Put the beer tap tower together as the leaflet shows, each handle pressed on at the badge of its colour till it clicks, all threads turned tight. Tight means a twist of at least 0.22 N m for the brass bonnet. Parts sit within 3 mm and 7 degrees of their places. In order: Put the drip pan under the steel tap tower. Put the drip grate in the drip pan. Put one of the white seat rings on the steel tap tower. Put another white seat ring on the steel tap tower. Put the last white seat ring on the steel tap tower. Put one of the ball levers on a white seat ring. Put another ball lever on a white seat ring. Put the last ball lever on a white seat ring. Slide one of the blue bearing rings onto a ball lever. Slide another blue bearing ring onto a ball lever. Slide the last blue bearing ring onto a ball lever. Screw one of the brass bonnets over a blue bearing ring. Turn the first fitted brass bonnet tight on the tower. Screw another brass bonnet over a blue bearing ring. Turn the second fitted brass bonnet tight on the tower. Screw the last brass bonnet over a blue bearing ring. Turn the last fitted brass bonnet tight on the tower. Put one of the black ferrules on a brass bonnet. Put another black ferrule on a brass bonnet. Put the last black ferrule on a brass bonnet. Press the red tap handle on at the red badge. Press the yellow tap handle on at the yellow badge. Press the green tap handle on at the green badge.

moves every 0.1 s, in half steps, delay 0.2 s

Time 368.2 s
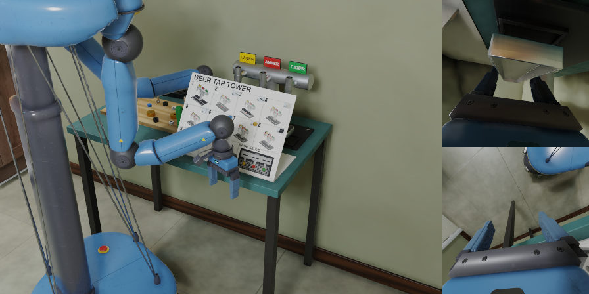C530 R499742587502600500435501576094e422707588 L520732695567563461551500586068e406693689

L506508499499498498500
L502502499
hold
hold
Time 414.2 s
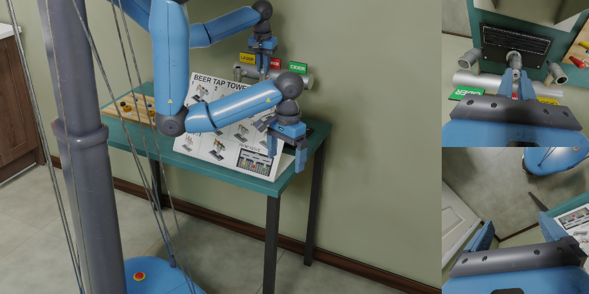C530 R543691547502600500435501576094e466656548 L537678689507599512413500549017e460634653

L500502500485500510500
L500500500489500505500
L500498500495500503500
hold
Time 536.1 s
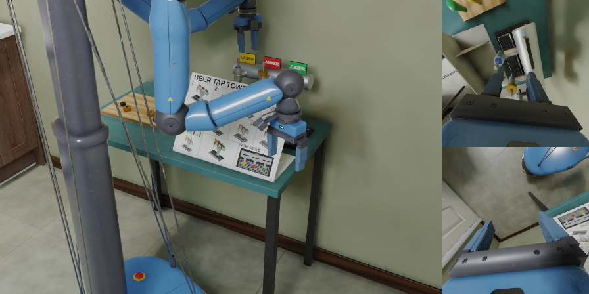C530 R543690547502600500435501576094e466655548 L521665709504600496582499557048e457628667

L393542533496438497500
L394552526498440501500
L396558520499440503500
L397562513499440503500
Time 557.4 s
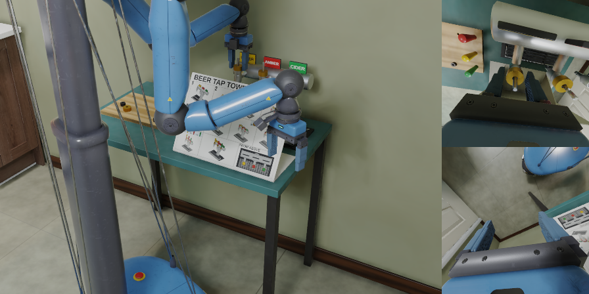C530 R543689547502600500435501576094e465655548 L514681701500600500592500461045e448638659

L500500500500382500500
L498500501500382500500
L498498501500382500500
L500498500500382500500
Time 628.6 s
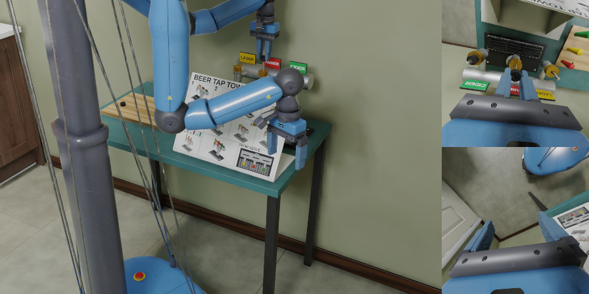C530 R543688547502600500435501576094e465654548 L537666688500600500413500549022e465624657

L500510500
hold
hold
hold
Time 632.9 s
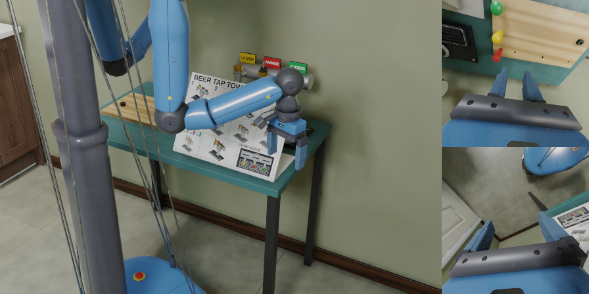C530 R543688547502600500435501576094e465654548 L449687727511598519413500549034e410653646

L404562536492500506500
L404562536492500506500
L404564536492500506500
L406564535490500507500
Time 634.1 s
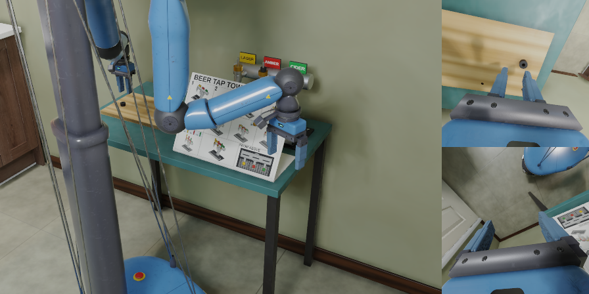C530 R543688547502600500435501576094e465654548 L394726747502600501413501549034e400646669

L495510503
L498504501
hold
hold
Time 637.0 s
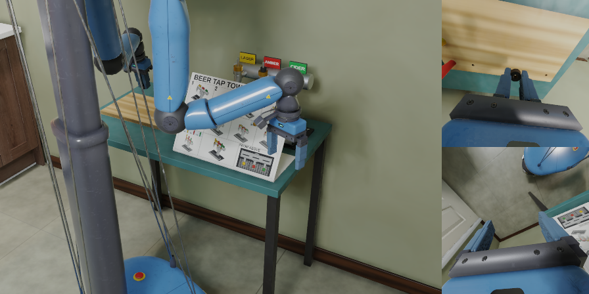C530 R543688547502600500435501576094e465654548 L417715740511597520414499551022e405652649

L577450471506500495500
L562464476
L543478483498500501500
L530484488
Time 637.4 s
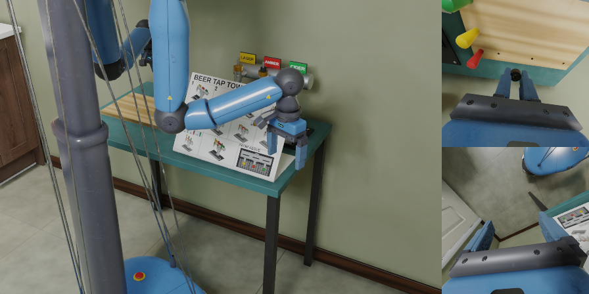C530 R543688547502600500435501576094e465654548 L438701732517594529414499551022e406654640

L531482487496500500500
L543478483495500503500
L562470476493500504500
L578462468491500504500
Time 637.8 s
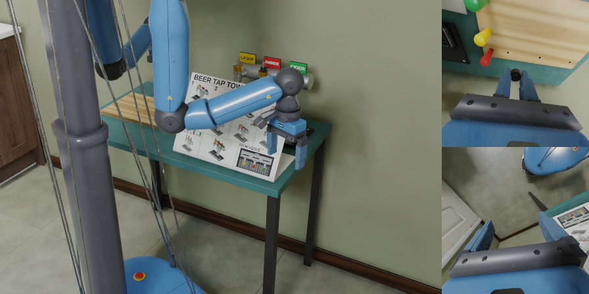C530 R543688547502600500435501576094e465654548 L444698730516595527414500551022e407654640

L591456464489500505500
L600452459489500505500
L602452458487498506500
L602452458487498506500
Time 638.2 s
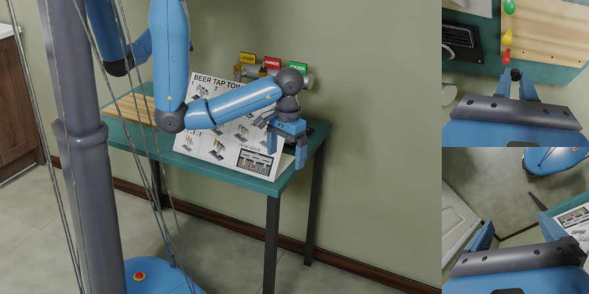C530 R542688547502600500435501576094e465654548 L461690723512597521414500551022e412653645

L602450458489500505500
L600450459488500504500
L597452461
L590456462495500498500
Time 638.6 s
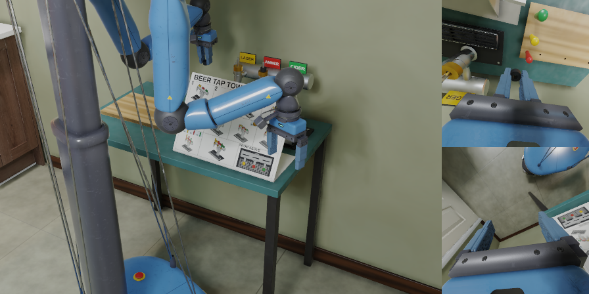C530 R543688547502600500435501576094e465654548 L483679714507599513414499550022e426649653

L575464467497500495500
L561472474498500492500
L550478480497500495500
L542482481496500500500
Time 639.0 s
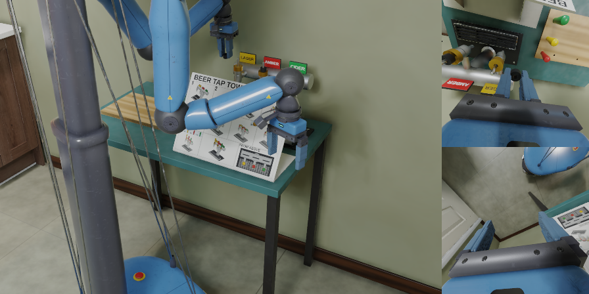C530 R543688547502600500435501576094e465654548 L504669705508599509413503550022e439643657

L531488487
L522494491497500499500
L512498496497500499500
L506500499
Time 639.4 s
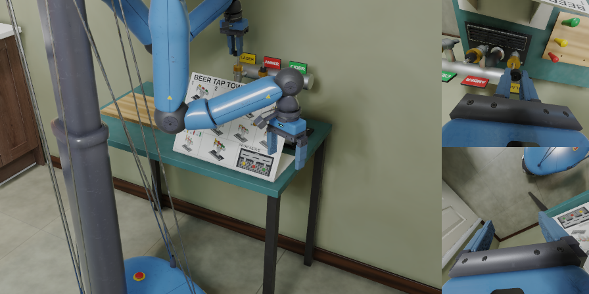C530 R543688547502600500435501576094e465654548 L513666702509599506413505550022e445639658

hold
hold
hold
L498506501498500505500
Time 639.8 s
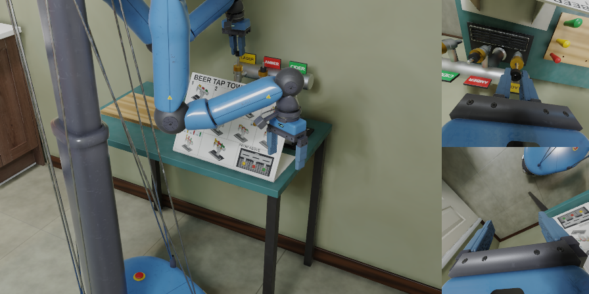C530 R543688547502600500435501576094e465654548 L514666701509599505413505550022e446638658

L498512501495500509500
L500516500494500510500
L500516500495498509500
hold
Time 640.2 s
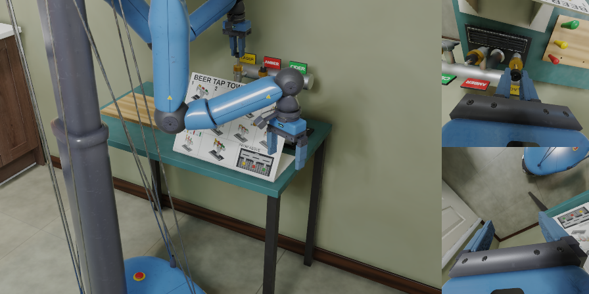C530 R543688547502600500435501576094e465654548 L514668701505600503413503550022e448638659

L499502498498500501500
hold
hold
L500514500499500503500
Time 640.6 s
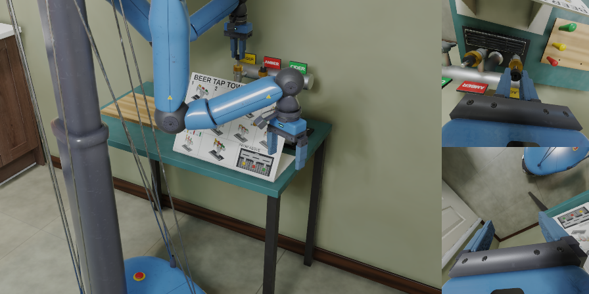C530 R543688547502600500435501576094e465654548 L514670701502600501413501549022e449636660

L500526500497500504500
L500532500497500504500
L499530498
L499518498
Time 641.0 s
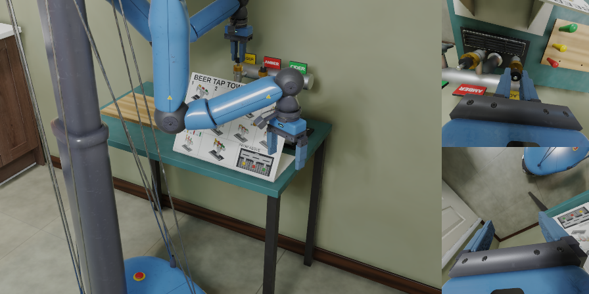C530 R543688547502600500435501576094e465654548 L514673701500600500413500549022e449636660

hold
hold
L499500498500500500511
hold
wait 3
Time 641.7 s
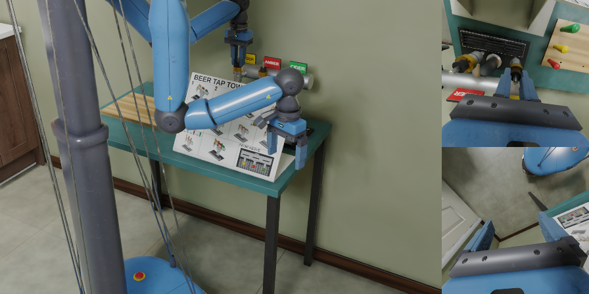C530 R543688547502600500435501576094e465654548 L514677701500600500413500549022e449637660

hold
hold
hold
L496486496501500497500
L488474490504502496517
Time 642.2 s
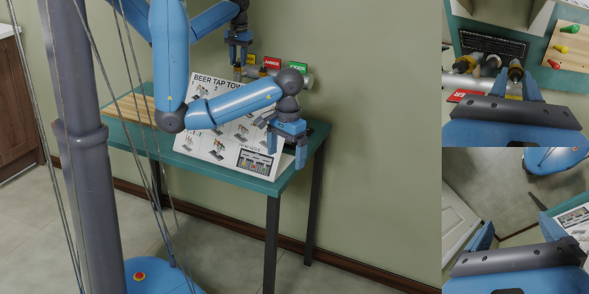C530 R543688547502600500435501576094e465654548 L514677701500600500413500549033e449637659

L477476480505502493500
L465488475504502494500
L451506486503502496500
L439522508
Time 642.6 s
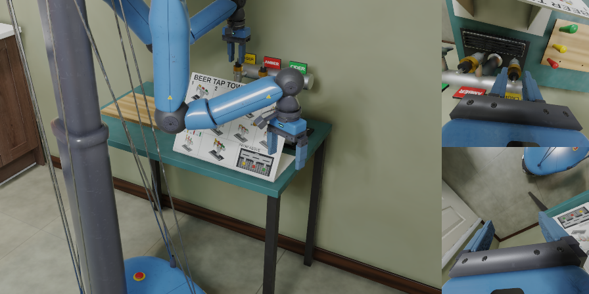C530 R543688547502600500435501576094e465654548 L512673700502600502413501550033e445639657

L427540529497500504500
L420552546495502507500
L423562561496502506500
L430568570498500505500
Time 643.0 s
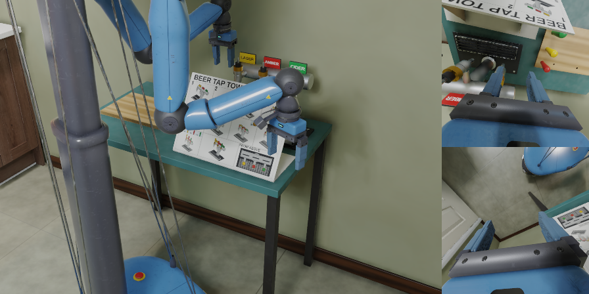C530 R543688547502600500435501576094e465654548 L498677700504600503414502551050e435645654

L441574574499498503500
L451576576501496502500
L458578572
L464574562500498500500
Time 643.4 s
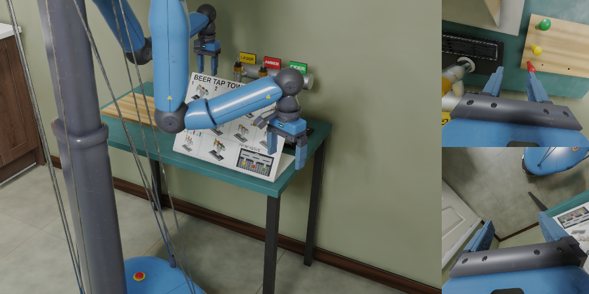C530 R543688547502600500435501576094e466654548 L483692715500600500414500551050e429647657

L474564546
L485552532
L494536519
L496524506
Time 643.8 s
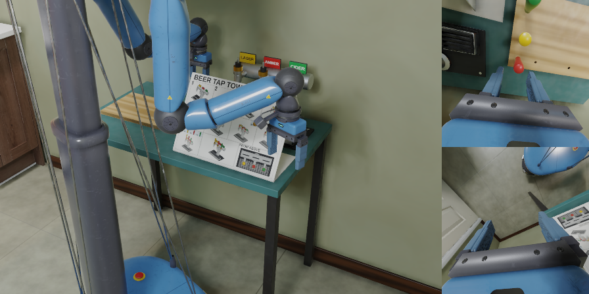C530 R543688547502600500435501576094e465654548 L475708728500600499413500549050e428644664

L498512501
L501506502
hold
L500500500
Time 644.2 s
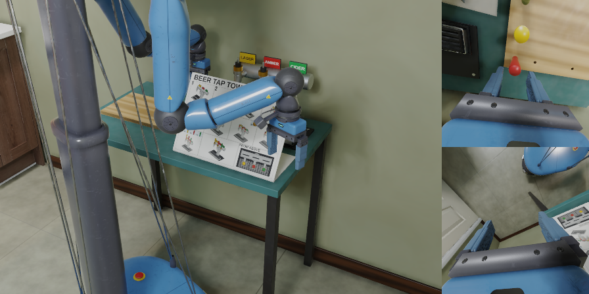C530 R543688547502600500435501576094e465654548 L474715730500600500413500549050e428643666

hold
hold
hold
L500516500
L502536499
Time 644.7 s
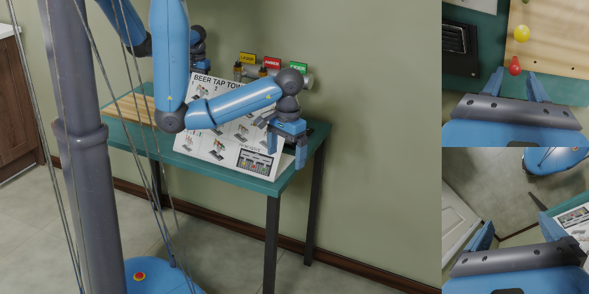C530 R543688547502600500435501576094e465654548 L474715731500600500413500549050e428643666

L502552499
L500562500
L497566499
L500564500500500500500
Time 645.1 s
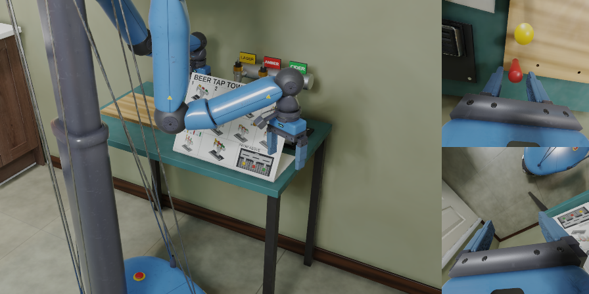C530 R543688547502600500435501576094e465654548 L474722730500600500413500549050e429642668

L500554500
L500542500500500500460
L500524500500500500460
L500506500500500500460
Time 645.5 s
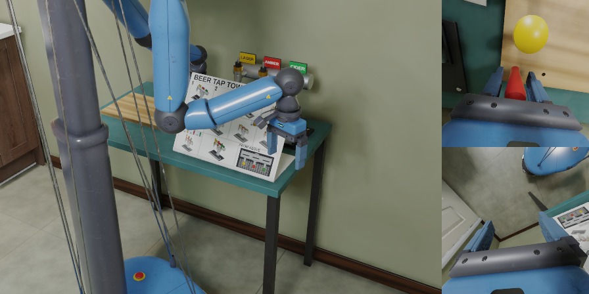C530 R543688547502600500435501576094e465654548 L474736730500600500413500549050e434637674

L499498498500500500460
L499498498500500500470
hold
hold
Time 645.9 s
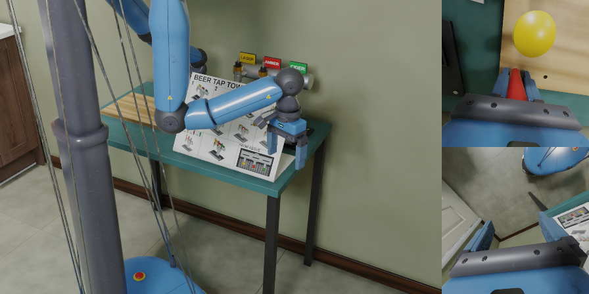C530 R543688547502600500435501576094e465654548 L474739730500600500413500549029e436634677

hold
L500482500
L500466500
L500458496
L505454491
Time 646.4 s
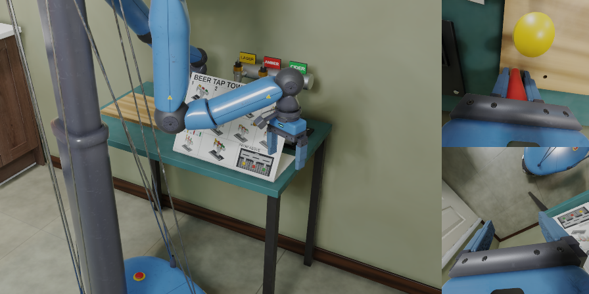C530 R543688547502600500435501576094e465654548 L474737730500600500413500549029e435636676

L513444480502500499500
L521430470
L529416454502502499500
L534406447
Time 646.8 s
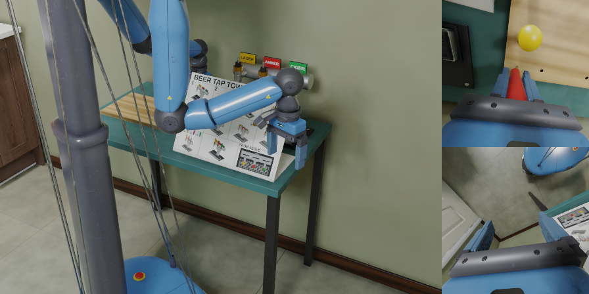C530 R542688547502600500435501576094e465654548 L475727728500600500413500549029e430642667

L539402443502502499500
L540400442504502498500
L543404438504502498500
L548406438504502498500
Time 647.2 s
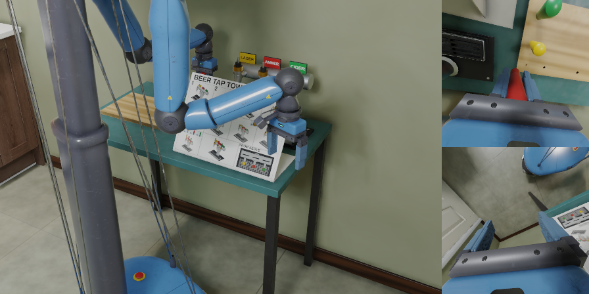C530 R543688547502600500435501576094e465654548 L481710719501600502413500550029e428647657

L552410438504504496500
L560412441506504495500
L572416447504502496500
L583422452504500496500
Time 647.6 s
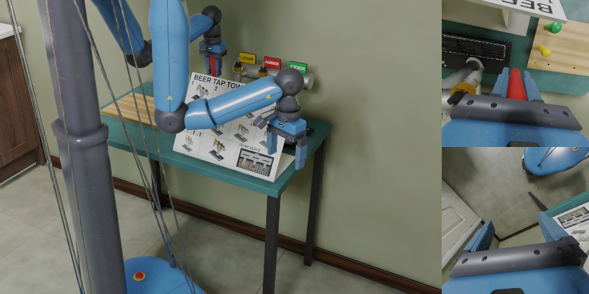C530 R543688547502600500435501576094e465654548 L492686704504600506415500552029e430648652

L592432461502498495500
L600442468
L602456476494498501500
L598472481490496507500
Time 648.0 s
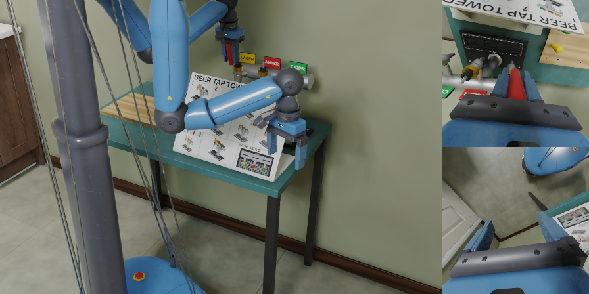C530 R542688547502600500435501576094e465654548 L507671695507599510415500553029e442643652

L581488484488496508500
L562498489488496508500
L539506494
L521506498496500502500
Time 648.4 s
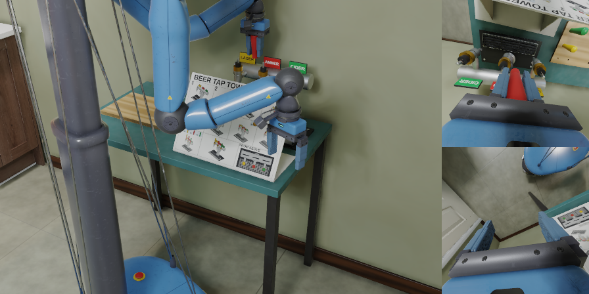C530 R543688547502600500435501576094e465654548 L531663689502600504413500550029e460630656

L509506500
L502504499
hold
hold
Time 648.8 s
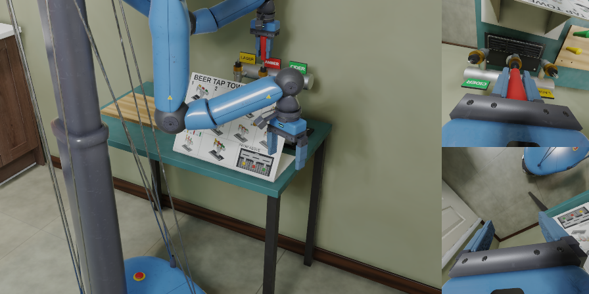C530 R543688547502600500435501576094e465654548 L537664688500600500413500549029e466624657

hold
L500506500
L501514502
L498516501
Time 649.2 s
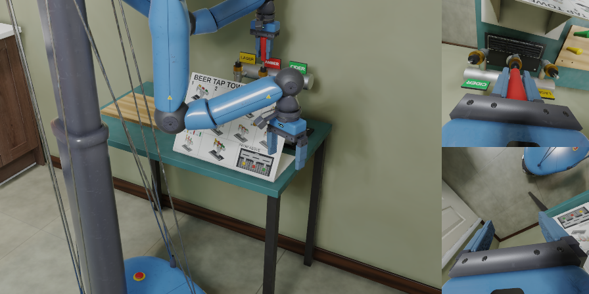C530 R543688547502600500435501576094e465654548 L537665688500600500413500549029e465624657

L498514501
L500510500
hold
hold
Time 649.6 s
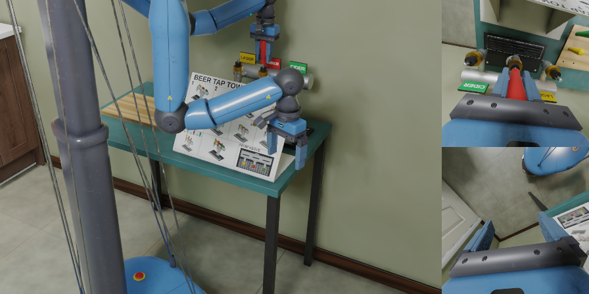C530 R543688547502600500435501576094e465654548 L537668688500600500413500549029e465625657

hold
L500508500
L500516500
L499518498
L500514500
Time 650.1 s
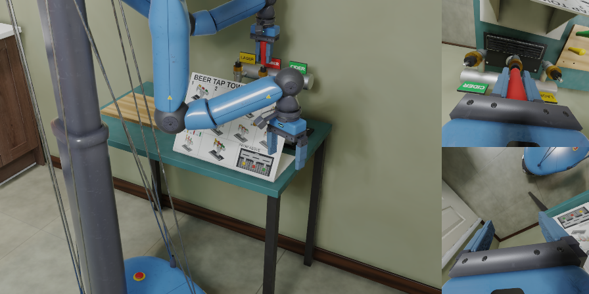C530 R543688547502600500435501576094e465654548 L537669688500600500413500549029e465625657

L500514500
L499518498
L499524498
L499530498
